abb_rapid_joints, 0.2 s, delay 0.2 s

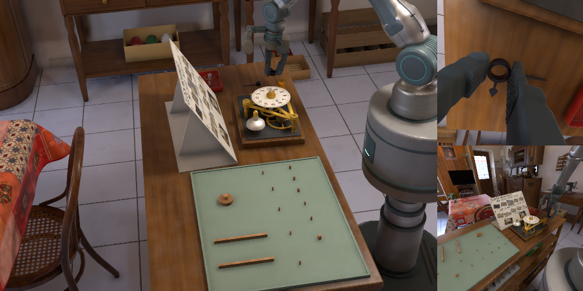R joints 39 40 103 8 34 38, 483 -348 76, 10 1 -99, 99 11 10, 26. Torso joints 165. Base. Camera 555 1607 1242, 5 -79 -61, -100 -3 -5
MoveAbsJ [39.4,39.8,102.6,7.8,33.7,38.2], vmax, fine, tool0;
g_MoveTo 26.3;
Set_torso [164.9];
Set_base [0.0,0.0,0.0];

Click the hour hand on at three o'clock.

MoveAbsJ [32.7,29.9,109.4,6.5,36.3,46.1], vmax, fine, tool0;
g_MoveTo 0.0;
